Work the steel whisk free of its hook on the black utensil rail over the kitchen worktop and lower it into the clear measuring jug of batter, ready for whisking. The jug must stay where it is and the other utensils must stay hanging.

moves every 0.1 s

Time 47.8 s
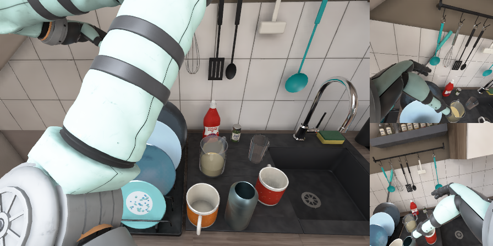C538 R590535289427553543544489589081t513490603i518589604m503590605e621563194 L461535363579560511520492402080t513510603i518411604m503411605e499500321

R499499499 L499499499t500499500
L501500501502502501500t500494501i500506501m500506500
L504501504505505503500t500489501i500511501m500512500
R499498499 L507502506508509506500t500485501i500512501m500512500
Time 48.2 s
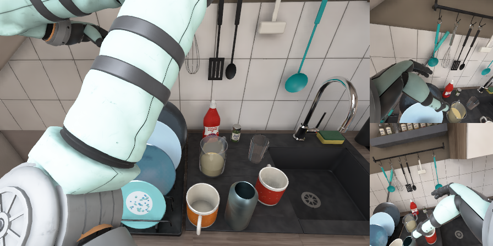C538 R589535290427553543544489589081t513490603i518589604m503590605e621563195 L462536364578562510515497401070t513502605i518420606m503419605e499500321

L509503508510511507500t500488500i500511500m500512500
L509503510511511508500t500489500i500511500m500512500
L509503510512512508500t500495500i500510500m500511500
L509502509512512508500t500494500i500504500m500505500
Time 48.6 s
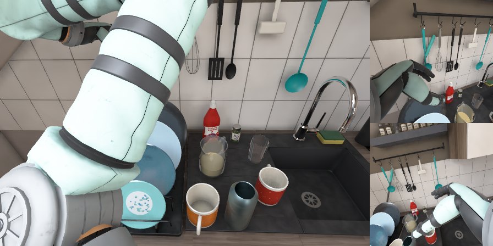C538 R589534290427553543544489589081t513490603i518589604m503590605e621563194 L466538368572569507498513401046t513491605i518432606m503432605e499500321

L509501509511511509500t500499500m500500499
L509501509511510509500t500488499i500507499m500503499
L509501509512511509500t500499500i500502500m500502500
L508500509512511509500t500493499i500505499m500503500
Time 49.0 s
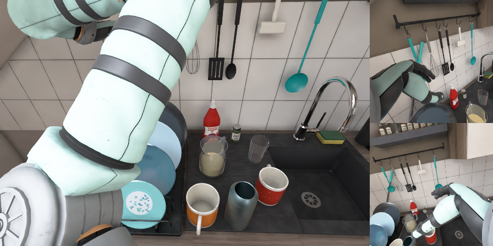C538 R589534289427553543544489589081t513490603i518589604m503590605e621563194 L471539374562578509476530408036t513484604i518437605m504435605e500501321

L507498509512510509500t500503500i500498500m500500501
L506498509512509509500
L507497509512509509500
L507496509512510509500
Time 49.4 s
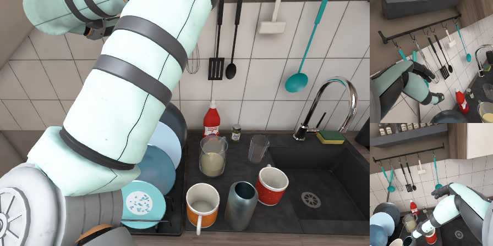C538 R589534289427553543544489589081t513490603i518589604m503590605e621563194 L474539378552584515457541419038t513486604i518435605m504435606e501501320

L506496508513509510500
L506496508513509510500
L506495509512509509500
L505495509512509509500
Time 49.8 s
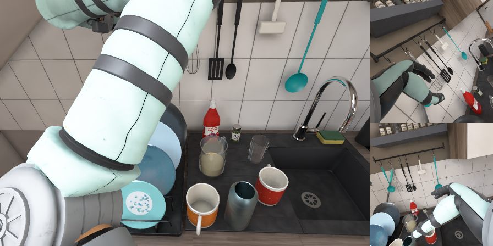C538 R589534289427553543544489589081t513490603i518589604m503590605e621563194 L477538383542587525440547435039t513486604i518435605m504435606e501501320

L506495509513509510500
L506494509513508510500
L506493509513508510500
L506493509513509510500
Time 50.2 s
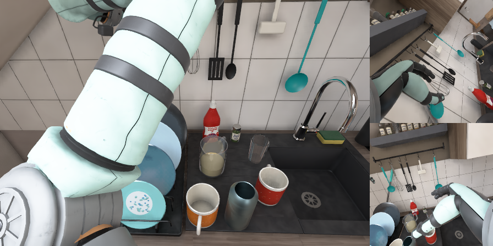C538 R589534289427553543544489589081t513490603i518589604m503590605e621563194 L479536388533587536426548452039t513486604i518435605m504435606e502501320

L506493510512508510500
L506492510512508510500e501500499
L507491510513509510500
L507491510513508509500
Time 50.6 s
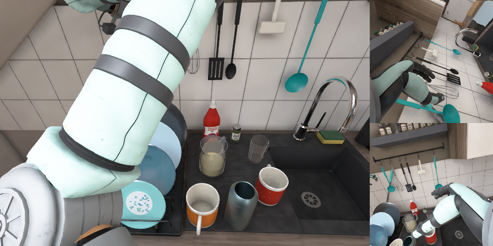C538 R589534289427553543544489589081t513490603i518589604m503590605e621563194 L482532394524583550413541474039t513486604i518435605m504435606e502501319

L507492511513508510500
L508491511513508510500
L509490511513508510500
L510490512514508510500
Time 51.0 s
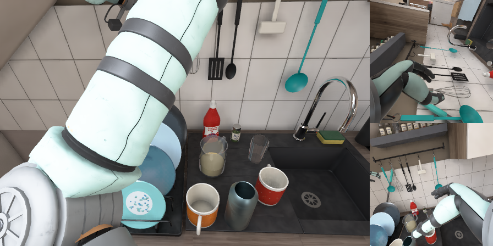C538 R589534289427553543544489589081t513490603i518589604m503590605e621563194 L486529399519577561406532490039t513486604i518435605m504435606e503502320

L511490513514508509500
L512490513514507509500
L513490514514506509500
L514490515515506508500
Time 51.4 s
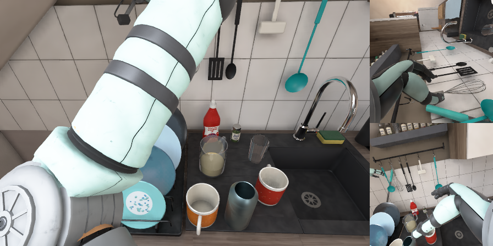C538 R589534289427553543544489589081t513490603i518589604m503590605e621563194 L492524407516563576402516508039t513486604i518435605m504435606e504504321

L516489516516506507500
L517490516515505507500
L516491514513505506500
L513493511511504504500
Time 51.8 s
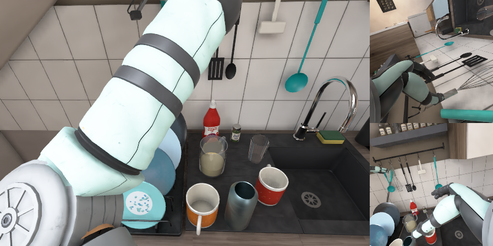C538 R589534289427553543544489589081t513490603i518589604m503590605e621563194 L500520415518548586402503518039t513486604i518435605m504435606e506508323

L509494507508502502500
L504496503505501501500
L501497500
L499498499501500500500
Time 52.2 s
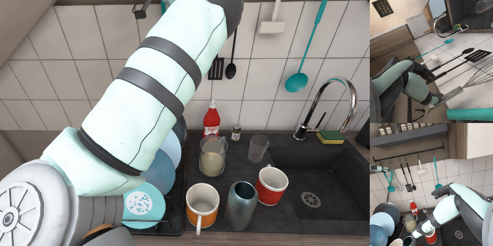C538 R589534289427553543544489589081t513490603i518589604m503590605e621563194 L502519417518542589402500520039t513486604i518435605m504435606e507510323

hold
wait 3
L498497498
hold
hold
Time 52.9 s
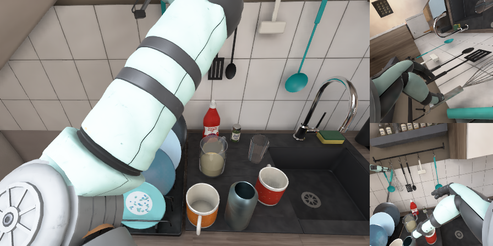C538 R589534289427553543544489589081t513490603i518589604m503590605e621563194 L502519417518542589402500520039t513486604i518435605m504435606e507510323

hold
L502506511e496505508
L506514524
L507517532
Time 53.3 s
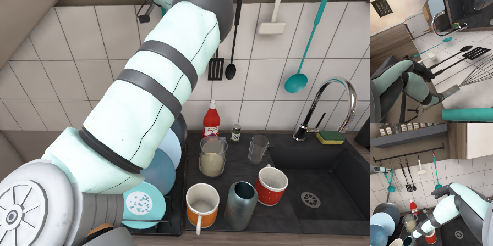C538 R589535289427553543544489589081t513490603i518589604m503590605e621563195 L504523424518543589402500520039t513486604i518435605m504435606e505512327

L507518534t500497500i500503500m500503500
L505514527t500495500i500505500m500506500
L503509517501500500500t500495500
L501504509t500499500i500501500m500501500
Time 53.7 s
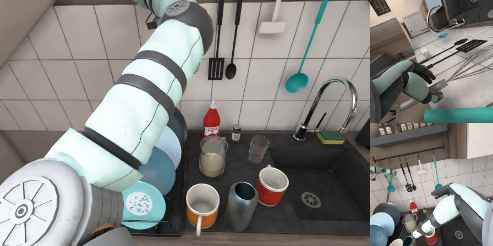C538 R589535289427553543544489589081t513490603i518589604m503590605e621563194 L506530435518543589402500520030t513482604i518440605m504440606e500520334

L501500504t500494499i500504499m500502499
L500499501t499500500i500501500
L500499499t500494499i500504499m500503499
Lt500501500i500500501m500500501
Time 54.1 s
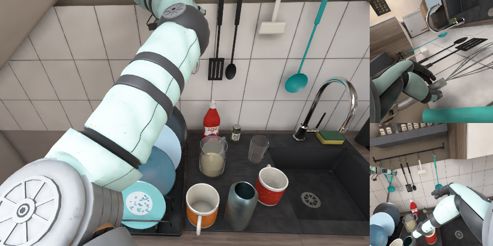C538 R589535289427553543544489589081t513490603i518589604m503590605e621563194 L506530436518542589402500520024t513479604i518442605m504442605e498521336

Lt500497500i500501500m500501500
Lt500500501
Lt500497501i500505500m500505500
Lt500496500i500504500
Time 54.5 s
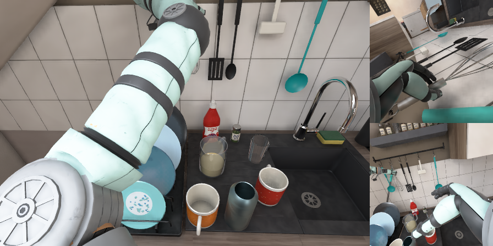C538 R589535289427553543544489589081t513490603i518589604m503590605e621563194 L506530436518542589402500520020t513477605i518445605m504444605e498521336

Lt500495500i500504500m500504500
Lt500495500i500504500m500505500
Lt500501500i500504500m500505500
Lt500496499i500501500m500501500
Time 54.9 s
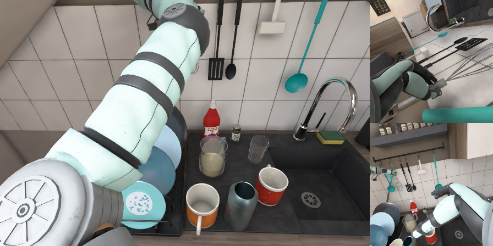C538 R589535289427553543544489589081t513490603i518589604m503590605e621563194 L506530436518542589402500520015t513476605i518448605m504448606e498521336

Lt501489496i500504498m500501498
Lt502482494i500507497m500503498
Li499509497m500505498
Li499510497
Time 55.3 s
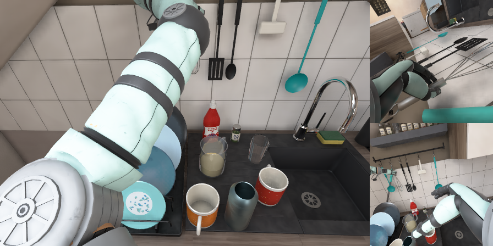C538 R589535289427553543544489589081t513490603i518589604m503590605e621563194 L506530436518542589402500520013t513473604i518447605m503447605e498521336

Lm500506498
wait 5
L500498498
hold
hold
L499498498
hold
L499495497
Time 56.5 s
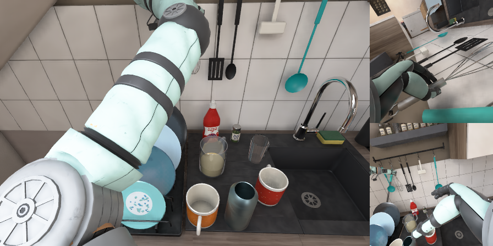C538 R589535289427553543544489589081t513490603i518589604m503590605e621563194 L506530436518542589402500520012t513473604i517448605m503448605e498521336

L499492495
L499491492
L500490488t500486495
L499488484
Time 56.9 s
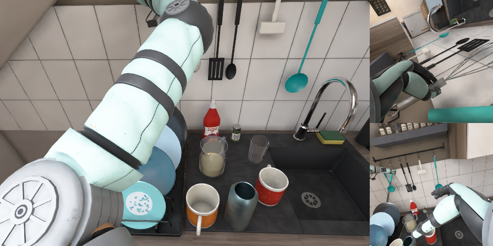C538 R589535289427553543544489589081t513490603i518589604m503590605e621563194 L506528434518542589402500520012t513473604i517447605m503448605e500519334

L499487481
L499489478
L500493475499501500500
L503502479497504501500
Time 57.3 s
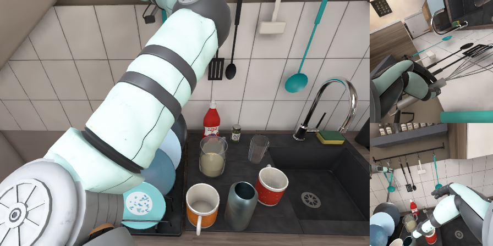C538 R589535289427553543544489589081t513490603i518589604m503590605e621563194 L506523424519542589402500521012t513473604i517448605m503448605e506515328

L506511484494507502500
L512521479494512503500e504498495
L517528471496516502500
L519530466497517502500
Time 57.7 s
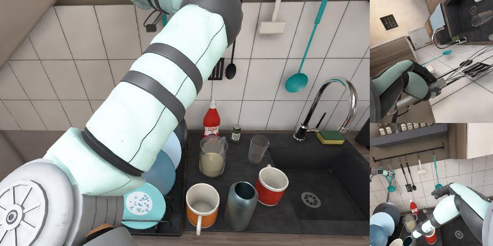C538 R589535289427553543544489589081t513490603i518589604m503590605e621563194 L512533414531549582407499537012t512473604i517448605m503448605e509513325

L520529464497517502500
L521529464496517502500
L520531464496517502500
L518532466496517502500
